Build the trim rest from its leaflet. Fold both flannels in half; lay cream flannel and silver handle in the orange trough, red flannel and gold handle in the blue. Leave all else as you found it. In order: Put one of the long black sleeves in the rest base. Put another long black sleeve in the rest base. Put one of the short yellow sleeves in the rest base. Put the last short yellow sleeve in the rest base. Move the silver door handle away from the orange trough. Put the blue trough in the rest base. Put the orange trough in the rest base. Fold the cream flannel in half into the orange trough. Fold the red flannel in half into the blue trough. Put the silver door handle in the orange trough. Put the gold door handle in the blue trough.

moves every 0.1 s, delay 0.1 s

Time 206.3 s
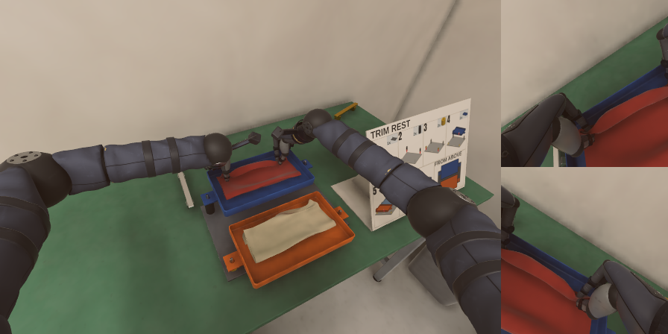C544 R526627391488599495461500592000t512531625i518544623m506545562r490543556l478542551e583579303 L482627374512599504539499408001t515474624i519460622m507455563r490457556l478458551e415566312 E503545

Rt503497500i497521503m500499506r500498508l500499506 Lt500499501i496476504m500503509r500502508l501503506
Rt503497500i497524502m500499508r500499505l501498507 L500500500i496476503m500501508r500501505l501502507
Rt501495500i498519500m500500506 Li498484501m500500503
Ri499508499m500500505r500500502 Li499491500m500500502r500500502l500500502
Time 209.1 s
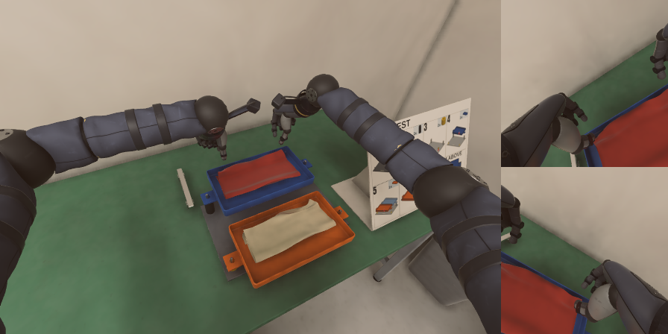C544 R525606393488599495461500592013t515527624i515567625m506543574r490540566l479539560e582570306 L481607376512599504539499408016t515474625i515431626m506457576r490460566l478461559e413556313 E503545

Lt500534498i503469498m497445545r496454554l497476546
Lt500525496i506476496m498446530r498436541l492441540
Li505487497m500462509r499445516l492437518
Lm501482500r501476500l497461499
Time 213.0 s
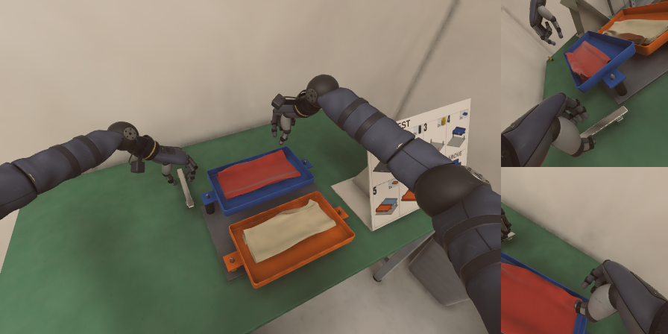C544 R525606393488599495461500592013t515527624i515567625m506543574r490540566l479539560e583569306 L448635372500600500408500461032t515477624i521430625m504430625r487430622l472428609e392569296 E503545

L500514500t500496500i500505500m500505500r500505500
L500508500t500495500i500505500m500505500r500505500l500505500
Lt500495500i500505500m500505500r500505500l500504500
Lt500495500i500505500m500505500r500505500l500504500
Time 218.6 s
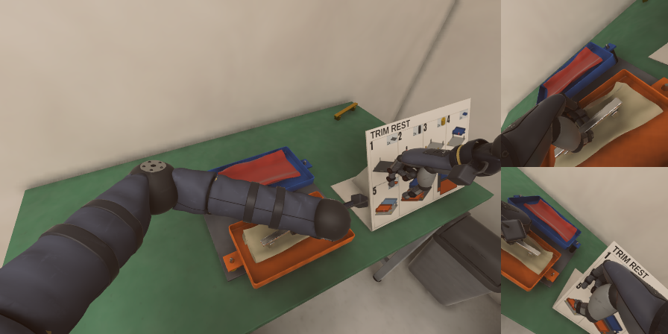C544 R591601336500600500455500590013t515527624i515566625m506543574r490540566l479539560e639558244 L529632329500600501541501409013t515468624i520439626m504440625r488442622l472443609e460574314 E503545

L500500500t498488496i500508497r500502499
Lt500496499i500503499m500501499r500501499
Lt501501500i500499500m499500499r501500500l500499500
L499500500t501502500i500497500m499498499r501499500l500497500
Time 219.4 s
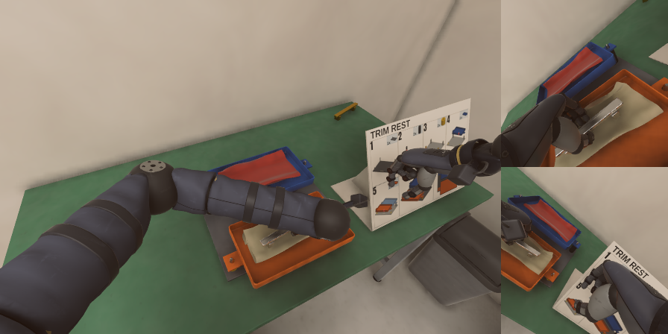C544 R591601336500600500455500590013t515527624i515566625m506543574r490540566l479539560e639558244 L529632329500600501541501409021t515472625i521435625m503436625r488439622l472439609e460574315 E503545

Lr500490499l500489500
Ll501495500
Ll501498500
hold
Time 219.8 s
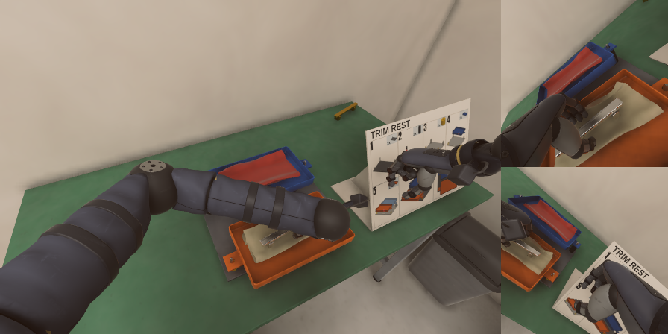C544 R591601336500600500455500590013t515527624i515566625m506543574r490540566l479539560e639558244 L529632329500600501541501409040t515481624i521426625m503426626r488425621l472423609e460574315 E503545

hold
L500500500m501500500
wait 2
R498499499500499500500 L500499500
R489496495500496500500 L499490500
R478493490500492500500 L496479501500499500500
R469491485500488500500 L485472503500497500500e488477508
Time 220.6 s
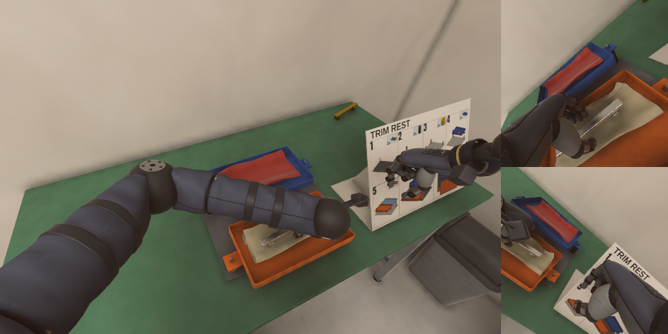C544 R589600335500600500453500588013t515527624i515566625m506543574r490540566l479539560e639558244 L529630329500600501541501409040t515481625i521426625m504426626r488425621l472423609e459573315 E503545

R463489483500486500500 L473469506500496500500e480462511
R460487482500486500500 L461470509500494500500e469448511
R459488481499485500500 L451472512499492500500e462444507
R463490483499486500500 L446474513499491500500e456458500
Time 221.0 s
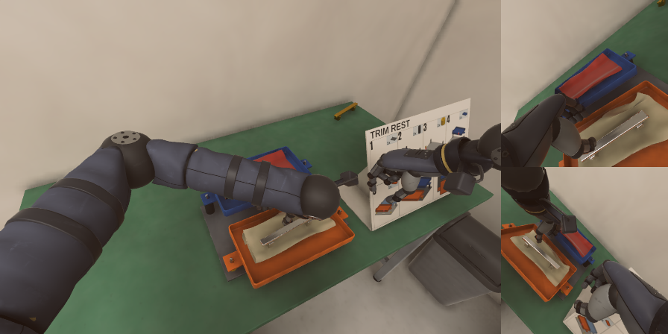C544 R573596328500600500437500577013t515527624i515566625m506543574r490540566l479539560e638559248 L518617332500600501547501412040t515481625i521426625m504426626r488425621l472423609e451558319 E503545

R469490486500489500500 L444477513499491500500e453463495
R476492488500491500500e496501513 L444478514499491501500e455460491
R482494491500493500500 L445477514500491501500e455466487
R490497495500496500500 L445477513500491500500e452476483
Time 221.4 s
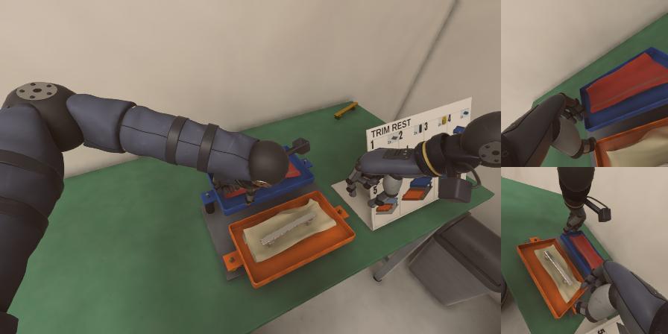C544 R560591321500600500424500565013t515527624i515566625m506543574r490540566l479539560e636560254 L494606338500600500558500419040t515481625i521426625m504426626r488425621l472423609e431539317 E503545

L444478513499491500500
R500500500 L444478514499491501500
L444478514500491501500
L445478513500491501500e460492474
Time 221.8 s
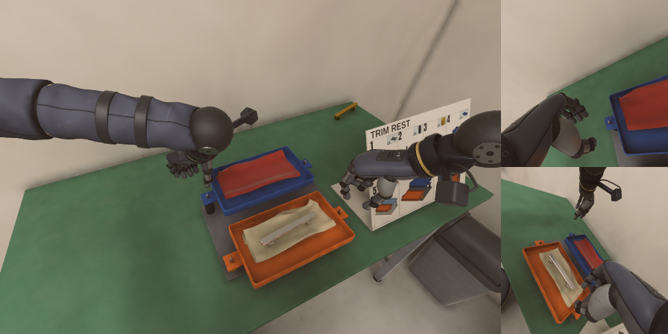C544 R557591320500600500421500562013t515527624i515566625m506543574r490540566l479539560e636561256 L469597344500600500569500428040t515481625i521426625m504426626r488425621l472423609e409532309 E503545

L445477513500491500500e465492473
L445478513500491500500e468495473
L444478513500491501500e473498475
L444478514500491501500e476499476
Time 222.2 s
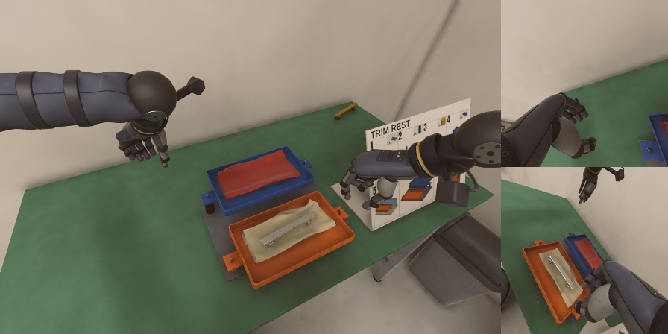C544 R557591320500600500421500562013t515527624i515566625m506543574r490540566l479539560e635561256 L444587351501600500578499438040t515481625i521426625m504426626r488425621l472423609e393529297 E503545

L445478514500491500500e480499478
L446478513500491500500e484499481
L447479513500491501500e487500484
L452481512500492501500e491500488
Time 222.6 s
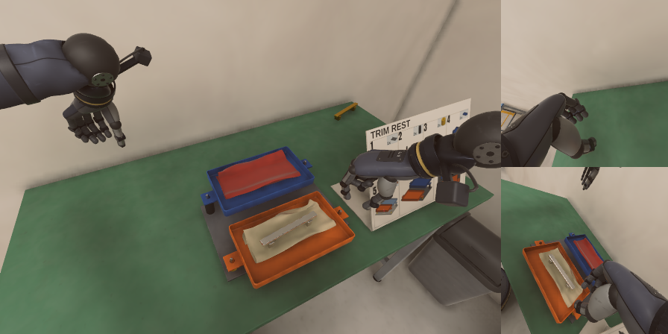C544 R557591320500600500421500562013t515527624i515566625m506543574r490540566l479539560e636561256 L419577357501600499586499449040t515481625i521426625m504426626r488425621l472423609e383529287 E503545

L458483510501493501500e494499491
L466486508501495501500
L475490506500496500500
L486494503
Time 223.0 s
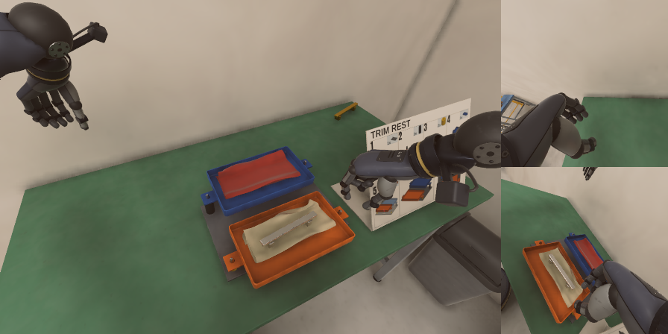C544 R557591320500600500421500562013t515527624i515566625m506543574r490540566l479539560e636561256 L400569362500600500591500458040t515481625i521426625m504426626r488425621l472423609e380528283 E503545

hold
hold
hold
hold
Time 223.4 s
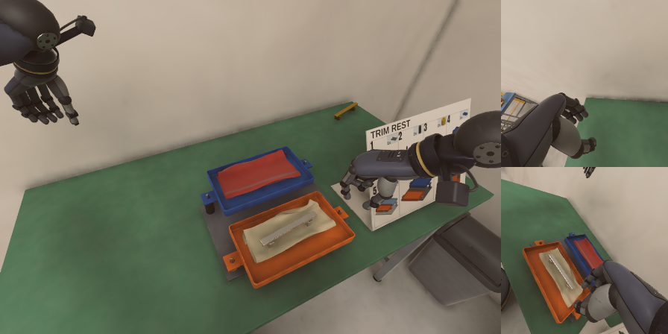C544 R557591320500600500421500562013t515527624i515566625m506543574r490540566l479539560e635561256 L397568362501600499592499460040t515481625i521426625m504426626r488425621l472423609e380529282 E503545

B500500499
B500500495
B500500487
B500500478
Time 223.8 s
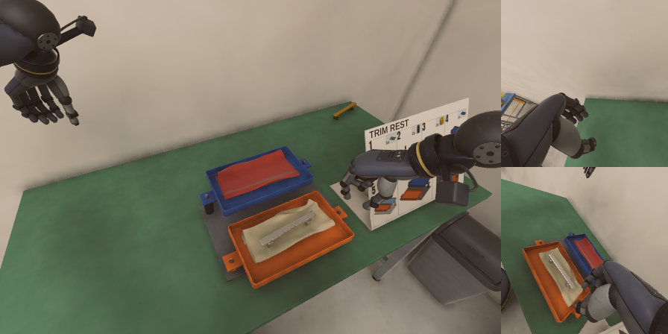C544 R557591320500600500421500562013t515527624i515566625m506543574r490540566l479539560e636561257 L397568362500600499592499460040t515481625i521426625m504426626r488425621l472423609e380529282 E503545

L502499501 B500500469
R502500499 B500500461
B500500453
L501500500 B500500446
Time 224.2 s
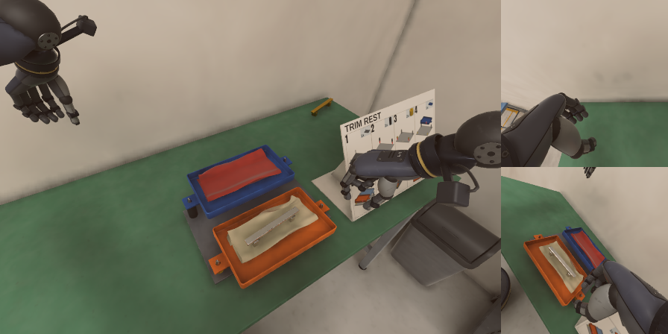C544 R557591320500600500421500562013t515527624i515566625m506543574r490540566l479539560e635561258 L397568363500600499592499460040t515481625i521426625m504426626r488425621l472423609e379528280 E503545

B500500440
L501500500 B500500435
B500500430
B500500426
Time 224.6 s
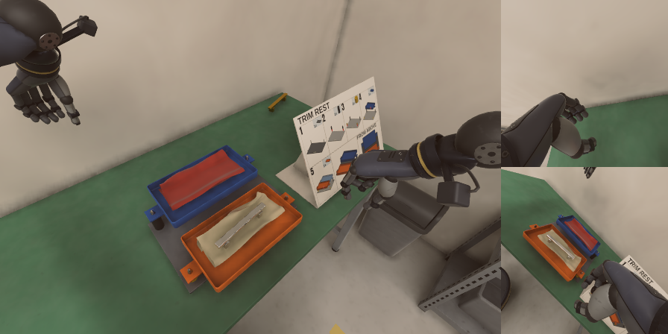C544 R557591320500600500421500562013t515527624i515566625m506543574r490540566l479539560e635561259 L397568363500600499592499460040t515481625i521426625m504426626r488425621l472423609e379528279 E503545

R501500499 B500500423
L501499500 B500500421
B500500419
B500500420
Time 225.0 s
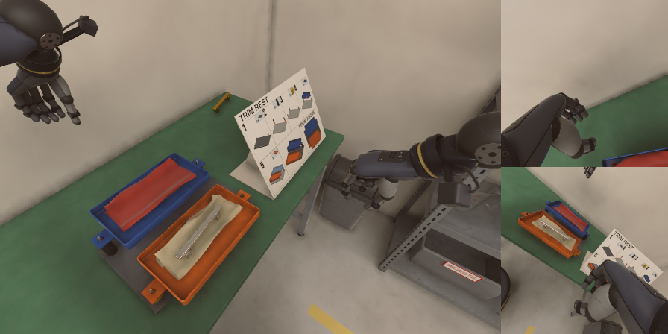C544 R558591320500600500421500562013t515527624i515566625m506543574r490540566l479539560e634561260 L398568363500600499592499460040t515481625i521426625m504426626r488425621l472423609e378528279 E503545

L500500499 B500500421
B500500423
B500500426
B500500431
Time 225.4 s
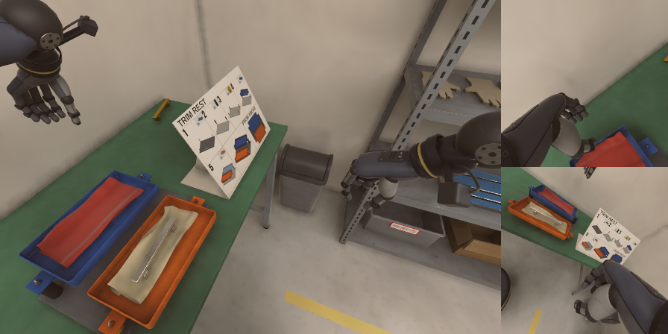C544 R558591320500600500421500562013t515527624i515566625m506543574r490540566l479539560e634561259 L397568363500600499592499460040t515481625i521426625m504426626r488425621l472423609e378528279 E503545

B500500436
B500500442
R499499500 L499500499 B500500448
B500500456
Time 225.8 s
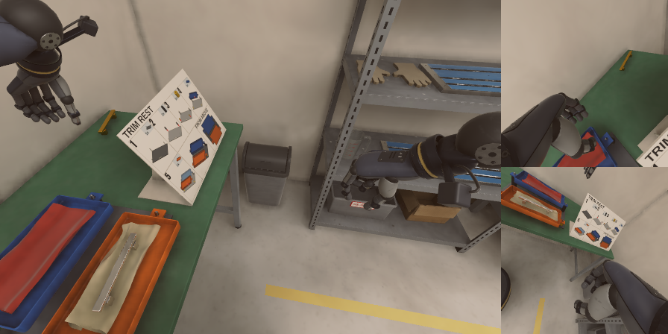C544 R557591320500600500421500562013t515527624i515566625m506543574r490540566l479539560e635561258 L397568363500600499592500460040t515481625i521426625m504426626r488425621l472423609e379528281 E503545

B500500464
R499500500 L498500499 B500500472
B500500480
R499500500 B500500489
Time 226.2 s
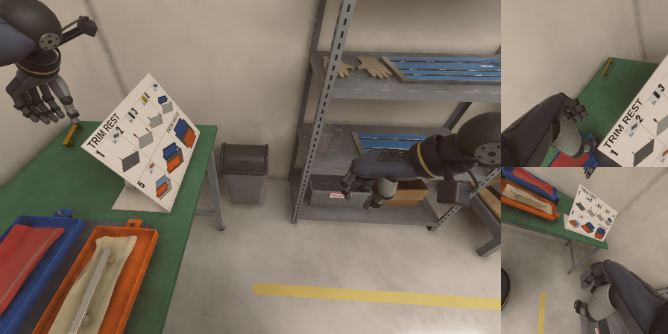C544 R557591320500600500421500562013t515527624i515566625m506543574r490540566l479539560e635561257 L397568363500600499592500460040t515481625i521426625m504426626r488425621l472423609e379528282 E503545

L498500499 B501500497
R499500500 B506500503
R499500501 B514500507
B523500510
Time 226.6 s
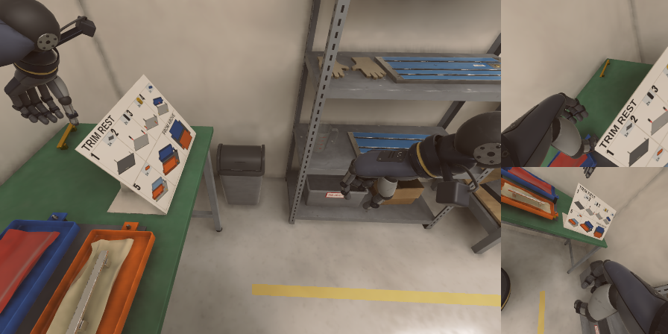C544 R557591320500600500421500562013t515527624i515566625m506543574r490540566l479539560e636561256 L397568363500600500592500460040t515481625i521426625m504426626r488425621l472423609e380529283 E503545

R500502504499500500500 L501502505 B530500513
B537500516
B544501519
B550501522
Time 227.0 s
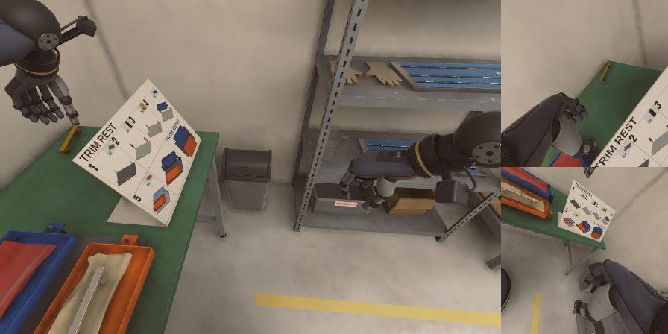C544 R557591320500600500421500562013t515527624i515566625m506543574r490540566l479539560e635561253 L397568363500600500592500460040t515481625i521426625m504426626r488425621l472423609e380529281 E503545

L498501500 B555501522
B560501523
R500500502 B564501526
B566502527
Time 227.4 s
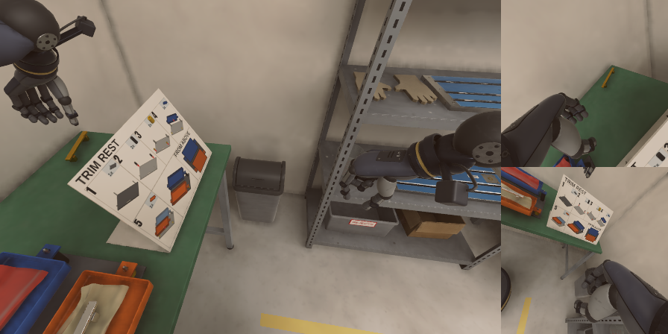C544 R557591320500600500421500562013t515527624i515566625m506543574r490540566l479539560e635561252 L397568362500600500592500460040t515481625i521426625m504426626r488425621l472423609e380529280 E503545

B568502528
B569502527
B570502527
B569502527
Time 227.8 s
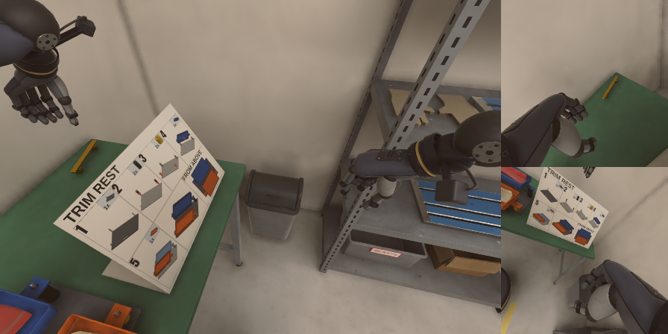C544 R557591320500600500421500562013t515527624i515566625m506543574r490540566l479539560e636561251 L397568362500600499592500460040t515481625i521426625m504426626r488425621l472423609e380529280 E503545

B567502526
B564502525
B560501524
B556501522
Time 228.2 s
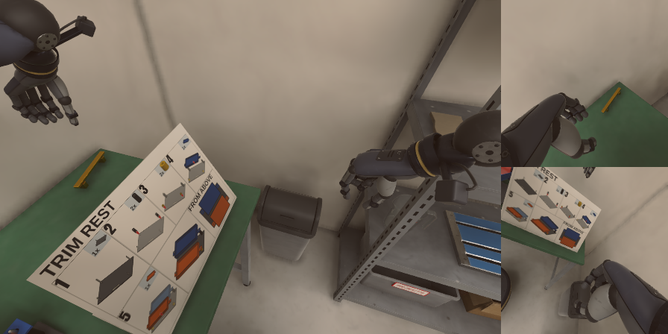C544 R557591320500600500421501562013t515527624i515566625m506543574r490540566l479539560e635561251 L397568362500600499592499460040t515481625i521426625m504426626r488425621l472423609e380529280 E503545

B551501521
L500499499 B545501518
L500499499 B538501515
R500499497 B531501512
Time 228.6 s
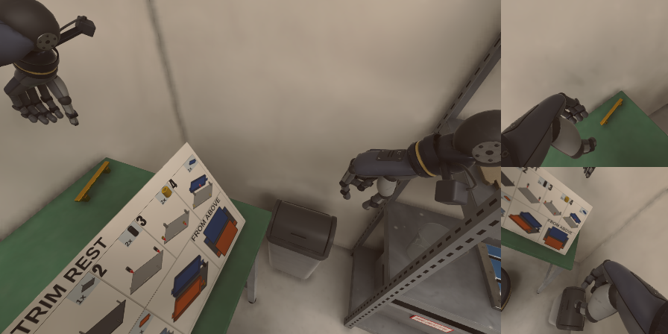C544 R557591320500600499421501562013t515527624i515566625m506543574r490540566l479539560e635561253 L397568362500600499592499460040t515481625i521426625m504426626r488425621l472423609e380529280 E503545

B523501508
B516500505
B508500502
hold
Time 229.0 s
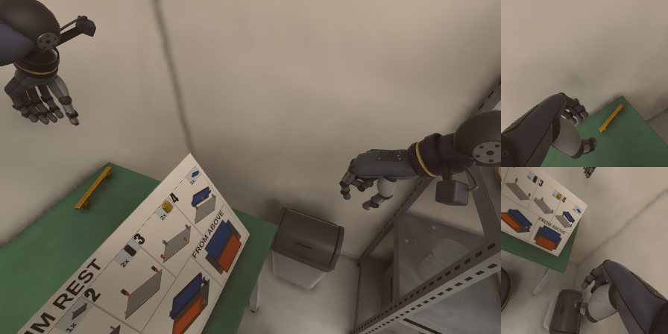C544 R557591320500600499421501562013t515527624i515566625m506543574r490540566l479539560e635561255 L397568362500600499592499460040t515481625i521426625m504426626r488425621l472423609e380529281 E503545

hold
L500499498
hold
hold
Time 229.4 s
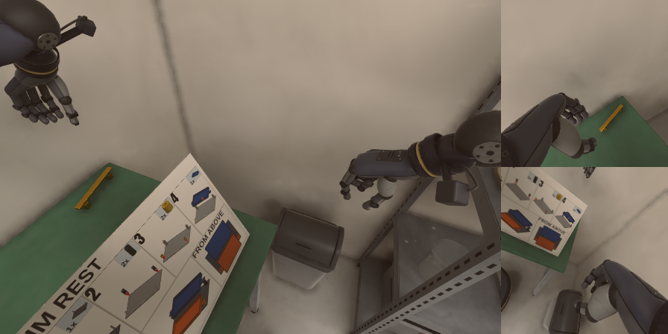C544 R557591320500600500421500562013t515527624i515566625m506543574r490540566l479539560e635561257 L397568363500600500592500460040t515481625i521426625m504426626r488425621l472423609e380529283 E503545

hold
hold
hold
L495512502500498500500
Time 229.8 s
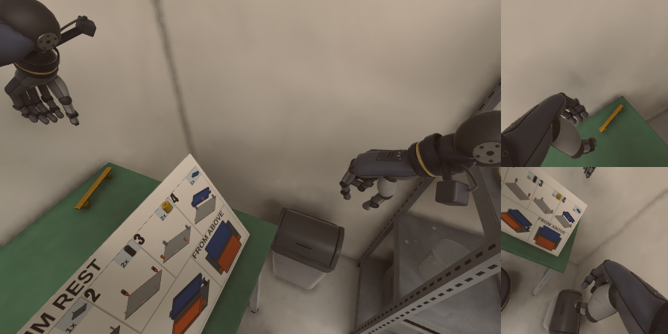C544 R557591320500600500421500562013t515527624i515566625m506543574r490540566l479539560e635561256 L397568362500600499592500460040t515481625i521426625m504426626r488425621l472423609e380529282 E503545

L490525505500497500500
L485535507500496500500
L483541508500495500500
L481545509501494500500e501513506
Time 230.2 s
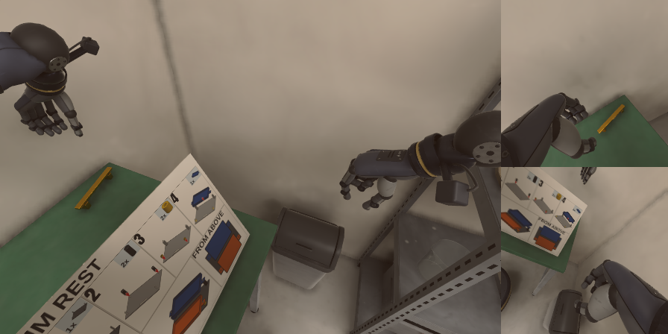C544 R557591320500600500421500562013t515527624i515566625m506543574r490540566l479539560e635561256 L392580365500600499594499465040t515481625i521426625m504426626r488425621l472423609e379532283 E503545

L481547509501493500500e503512508
L481548509500493500500
L480549510500494500500
L480548510501494501500
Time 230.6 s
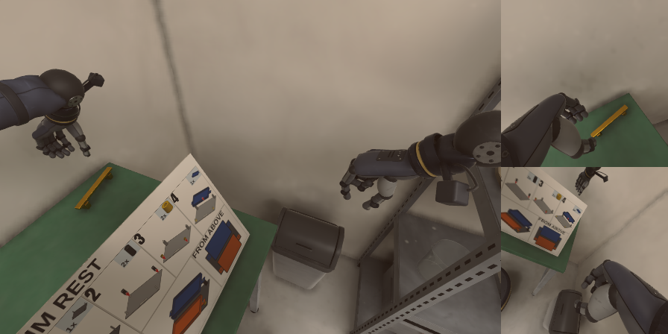C544 R557591320500600500421500562013t515527624i515566625m506543574r490540566l479539560e635561256 L383601369501600499597499475040t515481625i521426625m504426626r488425621l472423609e380539287 E503545

L481546509501494501500
L484540507501495500500
L487534506501495500500e510512511
L489527505501496500500
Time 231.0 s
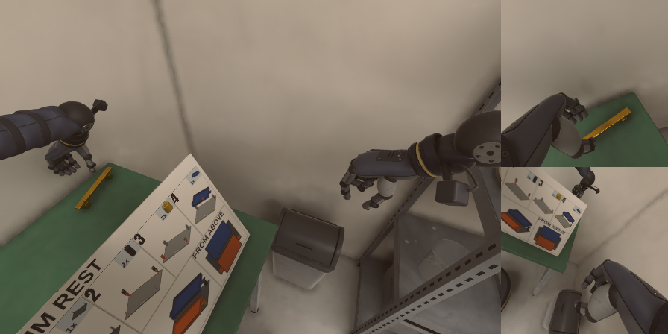C544 R557591320500600500421500562013t515527624i515566625m506543574r490540566l479539560e636561256 L376621373500600500599500483040t515481625i521426625m504426626r488425621l472423609e384547292 E503545

L492520504500498500500
L495510502500499501500
L499502501
hold
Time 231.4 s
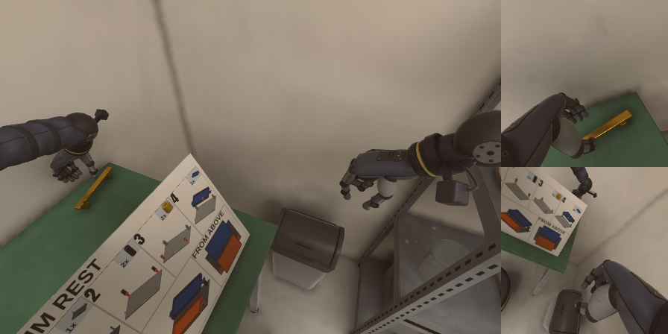C544 R557591320500600500421500562013t515527624i515566625m506543574r490540566l479539560e635561256 L373628375500600500599500486040t515481625i521426625m504426626r488425621l472423609e387551295 E503545

L500500499
hold
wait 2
L499500500
hold
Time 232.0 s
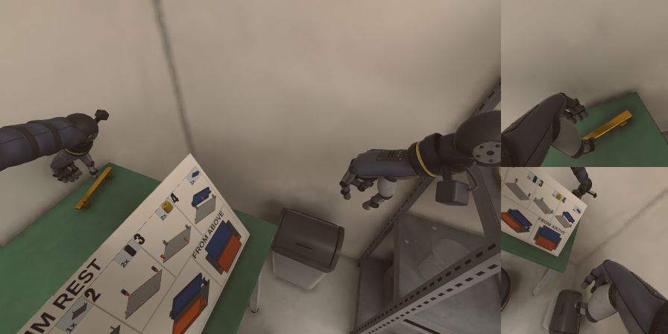C544 R557591320500600500421500562013t515527624i515566625m506543574r490540566l479539560e635561256 L372628374500600500599500486040t515481625i521426625m504426626r488425621l472423609e387551295 E503545

hold
hold
L502510500t500494500i500505500m500505500r500504500l500505500
L503519500
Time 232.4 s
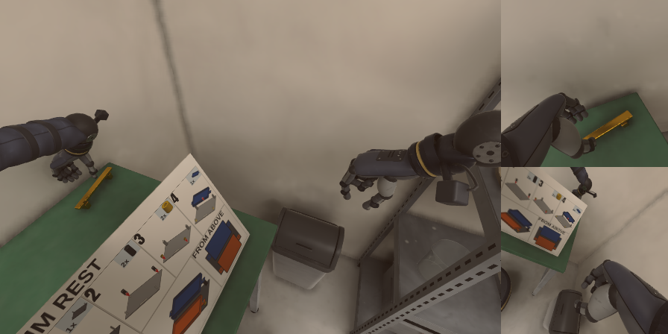C544 R557591320500600500421500562013t515527624i515566625m506543574r490540566l479539560e635561256 L372628375500600500599500486040t515481625i521426625m504426626r488425621l472423609e387551295 E503545

L502523500i500505500m500505500r500504500l500505500
L501524500500501499500t500495500i500505500m500506500r500504500l500505500
L500521500t500496500i500505500m500505500r500504500l500505500
L500515500500500500500t500496500i501505500m500506500r500504500l500505500
